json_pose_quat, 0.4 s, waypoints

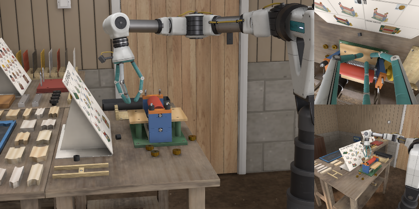R 601 -304 133, -12 15 -98, -36 -93 -10, 26, tips 0 -19 200, 17 10 200, -17 9 199. Base. Camera 754 1628 588, -13 -96 -24, -99 14 -2
{"arm": {"position": [0.601, -0.304, 0.133], "rotation": [0.065, -0.979, 0.180, 0.071], "gripper": 0.026, "thumb": [0.000, -0.019, 0.200], "index": [0.017, 0.010, 0.200], "middle": [-0.017, 0.009, 0.199]}, "base": [0.000, 0.000, 0.000]}

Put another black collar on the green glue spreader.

{"arm": {"position": [0.649, -0.246, 0.098], "rotation": [0.067, -0.993, -0.097, 0.026], "gripper": 0.025, "thumb": [0.000, -0.018, 0.199], "middle": [-0.016, 0.009, 0.199]}}
